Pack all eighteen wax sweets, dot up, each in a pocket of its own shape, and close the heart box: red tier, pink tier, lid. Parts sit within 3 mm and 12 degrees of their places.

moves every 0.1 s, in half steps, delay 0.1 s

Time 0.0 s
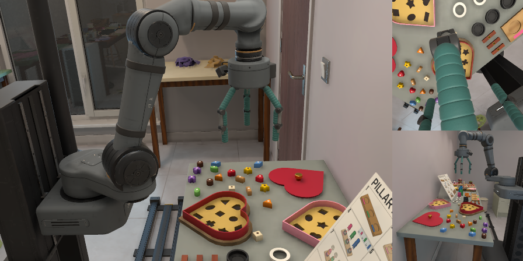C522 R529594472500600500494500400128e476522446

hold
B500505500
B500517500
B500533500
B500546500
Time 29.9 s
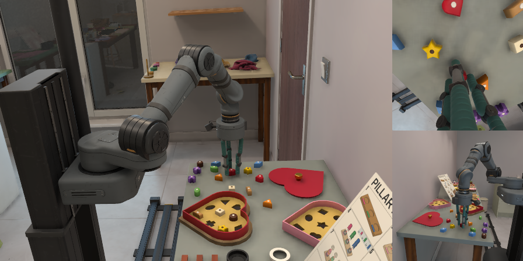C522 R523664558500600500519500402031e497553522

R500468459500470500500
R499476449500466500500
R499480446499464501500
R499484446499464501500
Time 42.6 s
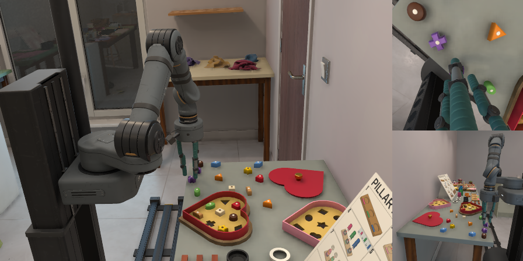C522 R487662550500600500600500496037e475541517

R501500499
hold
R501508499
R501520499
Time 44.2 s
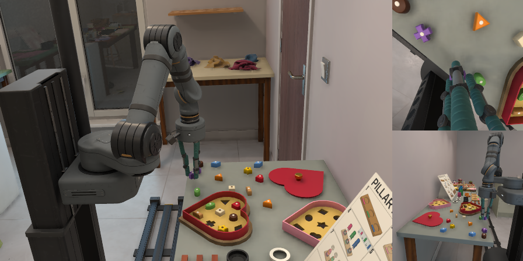C522 R489657541500600501600500491026e475537510

R520482402497510500500
R521486403497512500500
R522490400497512500500
R520494399499510501500
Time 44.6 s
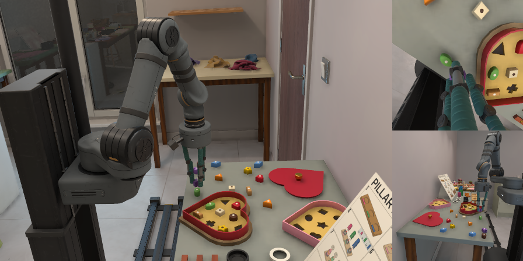C522 R493653519500600501598500482026e474531494

R520496399499510501500e494492435
R522498400499512499500
R522502400499512499500
R521508403497510500500
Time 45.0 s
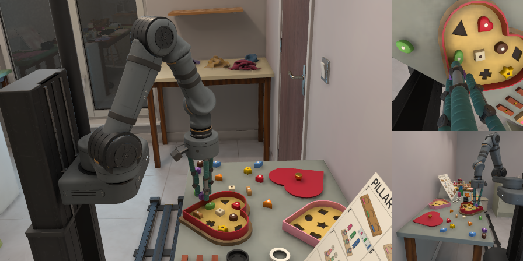C522 R498653494500600501596500473026e473529476

R518516417497508500500
R512520440499506499500
R507518466
R503508489
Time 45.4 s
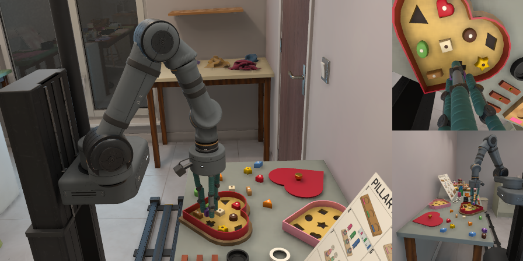C522 R501656480500600501595500469026e476530469

R501502499
hold
hold
R500510500
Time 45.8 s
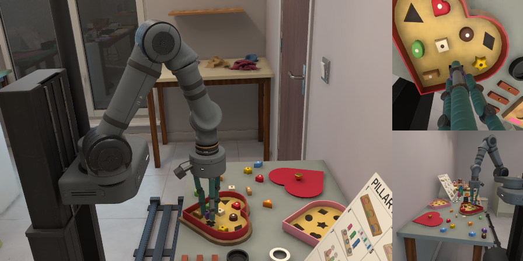C522 R501657480500600500595500469026e476530470

R500520500
R500524500
R500522500
R500520500
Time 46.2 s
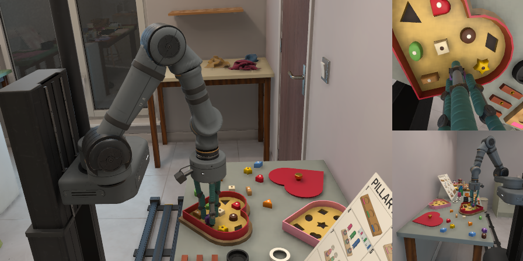C522 R501661480500600500595500469026e480533471

R500518500
R501510501
hold
hold
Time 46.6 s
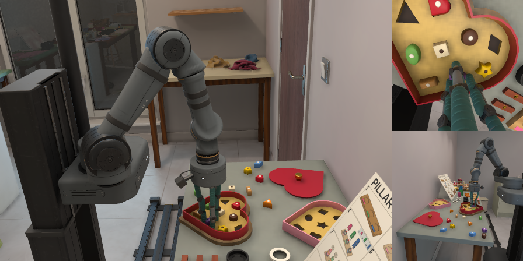C522 R501664480500600500595500469026e482535472

R500502500500498500510
R500502500500500500508
R500500500500500500500
hold
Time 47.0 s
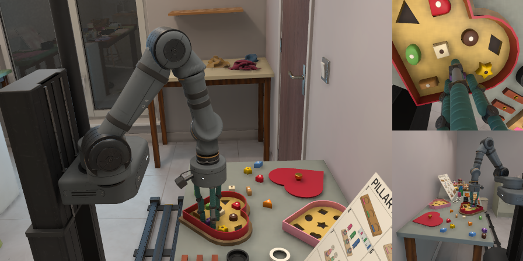C522 R501664480500600500595500469034e482535472

R499496499
R500476500
R501456507500502500500
R506454538500510500500
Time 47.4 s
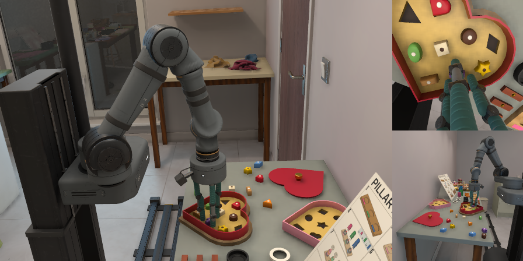C522 R501659480500600500595500469034e478531471

R510464572500516500500
R514478597499520501500
R515490607499524501492
R515498607500524500500e512516560
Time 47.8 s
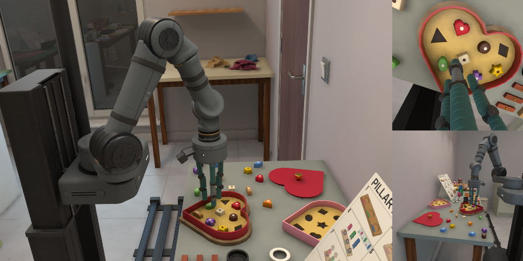C522 R504653499500600499589500455034e478530481

R515500607503524500500
R514504605503524500500
R516508605503524500500
R516510605500524500500
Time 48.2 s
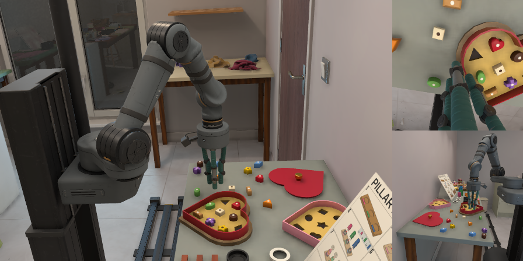C522 R508654523500600500580500440026e482535495

R515512604500524500500
R514520602501524499500
R514524594501522499500
R512528571501516499500
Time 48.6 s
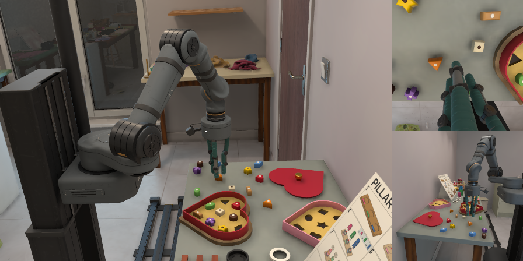C522 R511658545500600499567499426026e488542512

R507528546504510499500
R504518519504504499500
hold
R500500500
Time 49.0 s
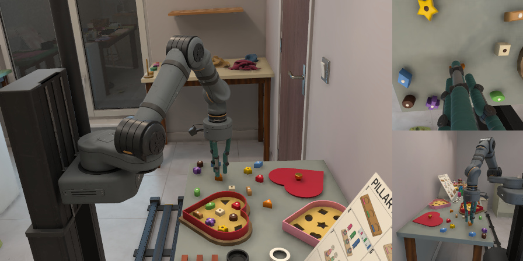C522 R512662551500600500564500423026e490546516

hold
hold
hold
R501512499
R499524499
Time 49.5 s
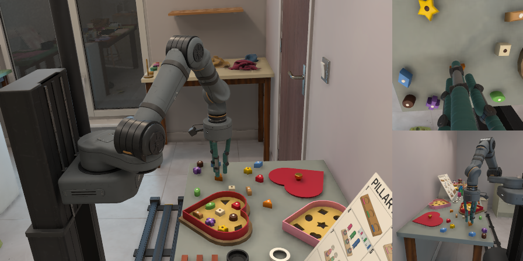C522 R512662551500600500564500423026e490547517

R500522500
R500514500499500499487
hold
R499502499500500500500
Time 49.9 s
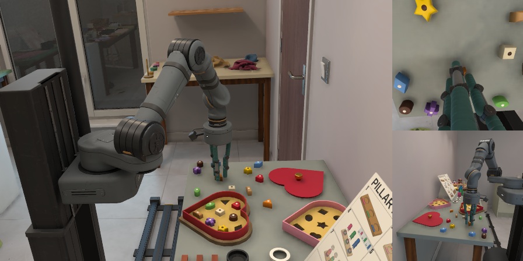C522 R512666551500600500564499423022e490549518

hold
R500498497499502501500
R500478494500506500500
R502456487500512500496
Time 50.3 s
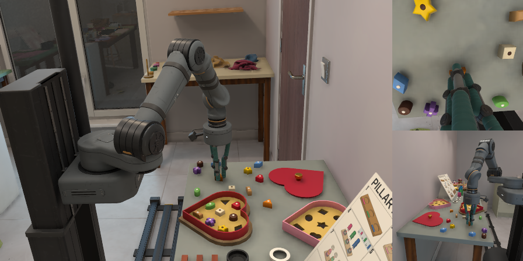C522 R512665550500600499563500422017e490547517

R503450462500522500500
R503456436500532500500
R503468421500536500500
R504476414499538501500
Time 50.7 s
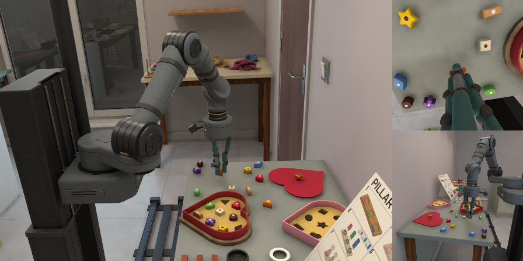C522 R512656543501600500550500413017e487541509

R504486414499538501500e488482437
R504492414499538501500e488486440
R504500411499538501500e486492442
R504506417500536500500e496492452
